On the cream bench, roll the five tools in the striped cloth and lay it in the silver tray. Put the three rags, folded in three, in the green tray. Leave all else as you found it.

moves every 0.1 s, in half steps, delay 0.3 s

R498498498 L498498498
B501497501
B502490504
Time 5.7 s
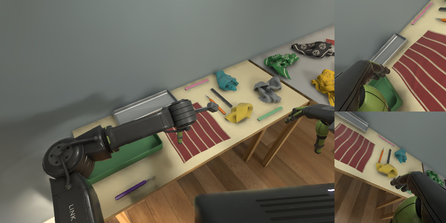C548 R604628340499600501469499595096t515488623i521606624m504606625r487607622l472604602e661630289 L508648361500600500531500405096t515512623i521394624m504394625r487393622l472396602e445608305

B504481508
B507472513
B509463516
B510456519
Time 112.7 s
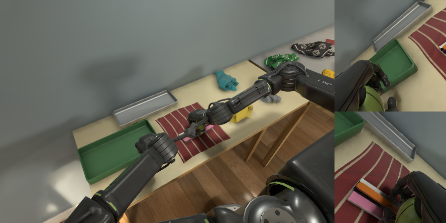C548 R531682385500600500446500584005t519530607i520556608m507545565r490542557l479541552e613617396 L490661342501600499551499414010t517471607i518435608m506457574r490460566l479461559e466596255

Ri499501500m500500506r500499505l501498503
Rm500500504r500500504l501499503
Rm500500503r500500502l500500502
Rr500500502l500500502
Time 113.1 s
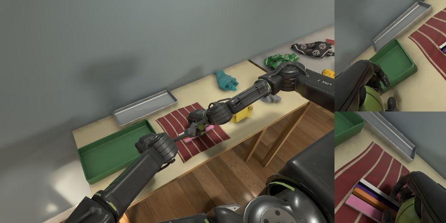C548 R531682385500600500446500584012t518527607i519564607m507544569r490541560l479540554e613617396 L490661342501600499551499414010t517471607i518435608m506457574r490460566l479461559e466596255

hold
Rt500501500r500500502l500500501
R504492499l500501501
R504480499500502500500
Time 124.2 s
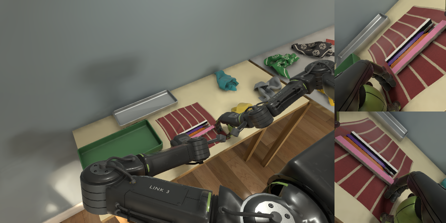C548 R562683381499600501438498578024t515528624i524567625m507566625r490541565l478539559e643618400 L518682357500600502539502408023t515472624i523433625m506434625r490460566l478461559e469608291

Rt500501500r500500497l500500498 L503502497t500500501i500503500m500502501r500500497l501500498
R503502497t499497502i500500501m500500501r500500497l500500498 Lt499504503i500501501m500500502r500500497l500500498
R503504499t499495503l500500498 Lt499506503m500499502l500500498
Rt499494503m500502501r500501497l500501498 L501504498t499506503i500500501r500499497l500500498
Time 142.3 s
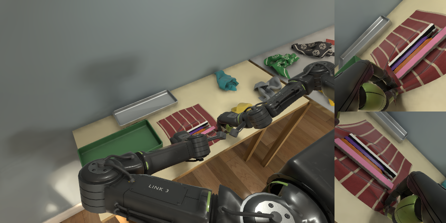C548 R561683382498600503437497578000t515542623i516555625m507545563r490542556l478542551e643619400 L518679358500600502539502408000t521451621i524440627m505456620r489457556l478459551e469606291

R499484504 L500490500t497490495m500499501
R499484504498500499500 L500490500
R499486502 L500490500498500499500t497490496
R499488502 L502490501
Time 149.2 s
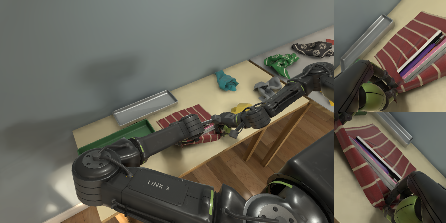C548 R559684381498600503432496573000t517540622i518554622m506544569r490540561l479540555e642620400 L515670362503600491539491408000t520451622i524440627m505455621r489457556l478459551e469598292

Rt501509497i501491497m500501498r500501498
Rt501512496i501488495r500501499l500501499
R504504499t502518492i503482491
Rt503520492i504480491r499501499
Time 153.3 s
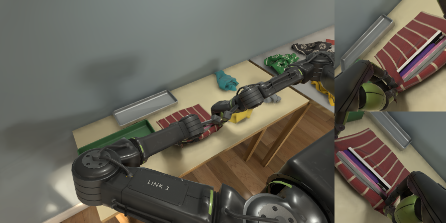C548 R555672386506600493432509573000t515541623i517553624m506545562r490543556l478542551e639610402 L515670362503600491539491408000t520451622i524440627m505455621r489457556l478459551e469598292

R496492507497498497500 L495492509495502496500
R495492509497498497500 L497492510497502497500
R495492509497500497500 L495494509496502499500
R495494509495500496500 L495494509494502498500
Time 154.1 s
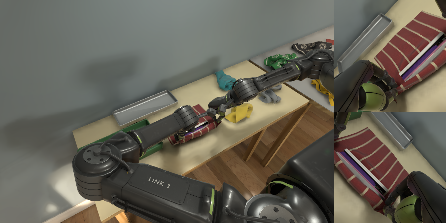C548 R553670389511599489432516572000t515541623i517553624m506545562r490543556l478542551e637608402 L512669365506599485536483408000t520451622i524440627m505455621r489457556l478459551e469596294

R494496511495500496500 L494496511494500498500
R494498511497500497500 L494498511494500498500
R494498511497500497500 L494500511496500499500
R494498511497500497500 L494500511496500499500
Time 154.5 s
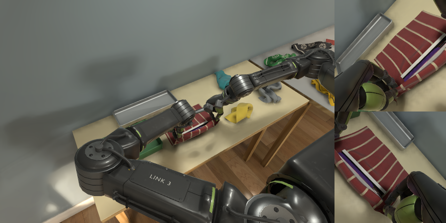C548 R552670392514598485433520571000t515541623i517553624m506545562r490543556l478542551e636608402 L511668368507598481535480409000t520451622i524440627m505455621r489457556l478459551e470595296

R494498511497500497500 L493500510494500498500
R494500511495500496500 L494498511494500498500
R494500511495500496500 L494500511496500499500
R494500511497500497500 L494500511496500499500
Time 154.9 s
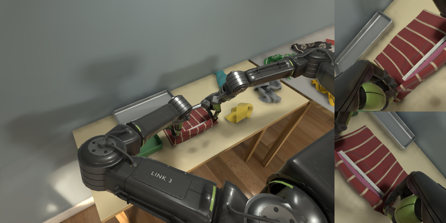C548 R551670394516597483434524571000t515541623i517553624m506545562r490543556l478542551e634607402 L510668370508597478535476409000t520451622i524440627m505455621r489457556l478459551e471595298

R494500511497500497500 L494500511495500496500
R494500511497500497500e485492500 L494500513494500498500
R492502512497500497500 L494502513494500498500
R492502512497500497500 L493502510496500499500
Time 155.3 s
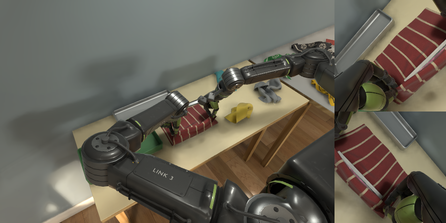C548 R549670397519596480434528570000t515541623i517553624m506545562r490543556l478542551e632607402 L508669373510596474534472410000t520451622i524440627m505455621r489457556l478459551e472595300

R496502507497500497500 L495502509496500499500
R498500506497500497500 L498502506
L499500502
L500498500500500500500
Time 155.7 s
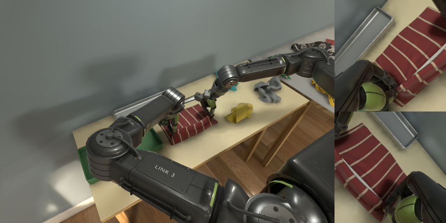C548 R548671400522595477435532569000t515541623i517553624m506545562r490543556l478542551e629606402 L507670375512595470534468412000t520451622i524440627m505455621r489457556l478459551e473595303

hold
hold
hold
R500498500 L500500500498500499500
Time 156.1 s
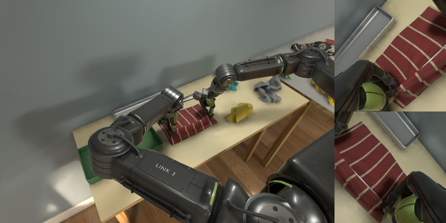C548 R547671401524594475436534569000t515541623i517553624m506545562r490543556l478542551e628606402 L506670377512594468533466412000t520451622i524440627m505455621r489457556l478459551e474596304

R499500502498500499500 L499500502
R497502503497498497500 L499500504496502499500
R496502505497498497500 L499502504494502498500
R498500506495498496500 L499502504494502498500
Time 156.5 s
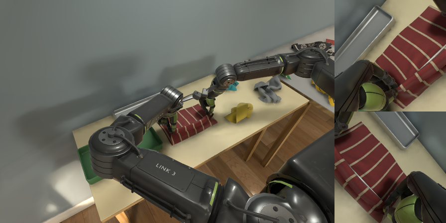C548 R547671401524594475436534569000t515541623i517553624m506545562r490543556l478542551e628606402 L506670377512594467533465412000t520451622i524440627m505455621r489457556l478459551e474596304

R498502506495498496500 L499502504494502498500
R496502505497498497500 L496502505494502498500
R497502503495498496500 L498504506494502498500
R499504504495500496500 L498504506494502498500
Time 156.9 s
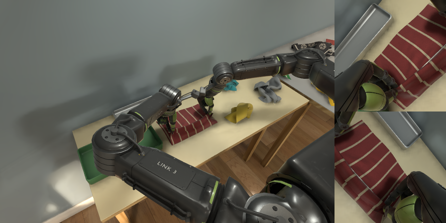C548 R546672402527592472436538566000t515541623i517553624m506545562r490543556l478542551e626607402 L505671378513592464532461413000t520451622i524440627m505455621r489457556l478459551e475596306

R499504504497500497500 L499504504494502498500
R499504504497498495500 L497504503494500498500
R499504504495498494500 L499504502494500498500
R497504503495500496500 L499504504496500499500
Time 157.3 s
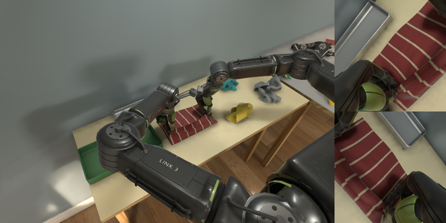C548 R545673403529591470436542565000t515541623i517553624m506545562r490543556l478542551e624608401 L504672379514590460530457415000t520451622i524440627m505455621r489457556l478459551e476597309

R497504503495500496500 L499504504496500499500
R499506502495500496500 L499506504494500498500
R499506502497500497500 L499506502494502498500
R499506502497500495500 L499506502494500498500
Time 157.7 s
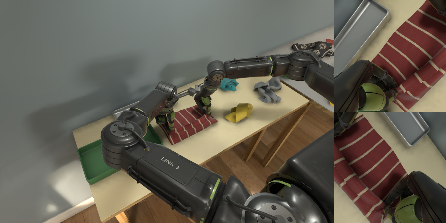C548 R545675405533588467438547563000t515541623i517553624m506545562r490543556l478542551e621608400 L504674380516588456529453417000t520451622i524440627m505455621r489457556l478459551e478598311

R499506502495500494500 L499506502494500498500
R499506502495500496500 L499506502494500498500
R499506504497500497500 L499506504494500498500
R499508502497500497500 L499508504494500498500
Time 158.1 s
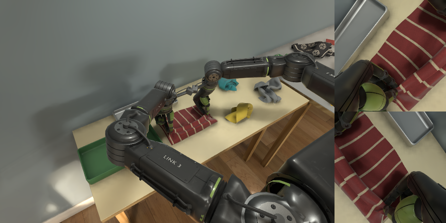C548 R544676405536586464439551561000t515541622i517553624m506545562r490543556l478542551e618609400 L503675381517586452528449419000t520451622i524440627m505455621r489457556l478459551e479600313

R499508502495500494500 L499508502494500498500
R499506502 L500506500496500499500
R500504500499500497500 L500504500498500499500
R501502498498500499500
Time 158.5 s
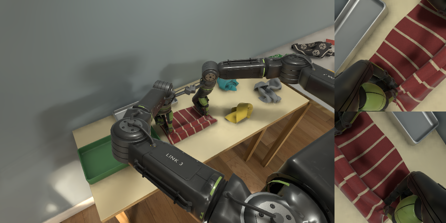C548 R544678406538584461441554559000t515541622i517553624m506545562r490543556l478542551e615611399 L503677382518583448527445421000t520451622i524440627m505455621r489457556l478459551e481602316

hold
hold
hold
hold
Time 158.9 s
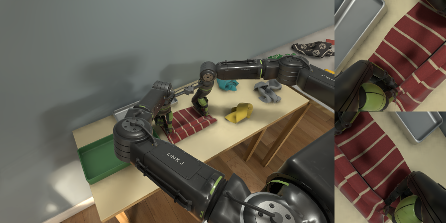C548 R544679406540582459442557558000t515541622i517553624m506545562r490543556l478542551e613611398 L503678382519582446526443422000t520451622i524440627m505455621r489457556l478459551e482603317

hold
Rt503520492i504480491m500499501r500500501 Lt497494497i498512496m500497501r500500501l500500501
Rt501507497i501493496m500499505r500499502l501498503 Lt496505500i499506497m501490503r500500503l501501503
Rt500493501i499506500m500498509r500498506l501498506 Lt495515502i499499498m501484504r500502508l501502507
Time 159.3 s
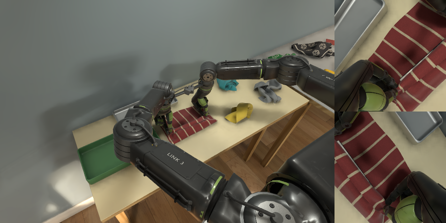C548 R544679406540582459442557558000t515541622i517553624m506545562r490543556l478542551e613612398 L503678382519582446527443422000t520451622i524440627m505455621r489457556l478459551e482603317

Rt500489502i499509501m500499509r500498509l501498507 Lt495518503i499497499m501483505r500502508l501502505
Rt500487502i498510501m500500506l500499505 Lt495518503i500495500m501486503
Rt500493501i499506501 Lt498508501m500495501r500501503l500500502
Rt500498500i500502500m500500502l500500501 Lt500502500i500499500m500499500
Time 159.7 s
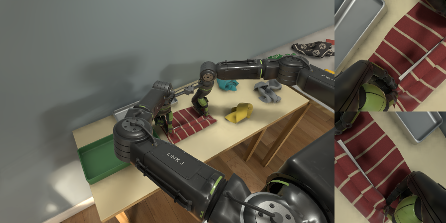C548 R544679406540582459442557558000t515539623i516556624m506543569r490541560l479540555e613611398 L503678382519582446527443422002t517459623i524441625m506444624r490459561l478460555e482603317

hold
Lm500501500l501500501
Ll501500501
hold
hold
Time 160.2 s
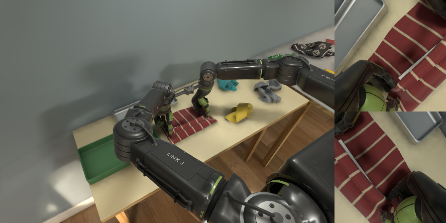C548 R544679406540582459442557558009t515530624i515564625m507544574r490540566l479539559e613611398 L503678382519582446527443422020t515471624i524436625m506436625r490460566l478461558e482603317

R502492501501500503500 L500492500
R501486504505500504500 L497486503503500503500
R500480508508500507500 L496480507509500505500
R500478508508500509500 L494478506511500504500
R500478508510500509500 L494478506513500504500
R500478508510500509500 L496480507513500504500
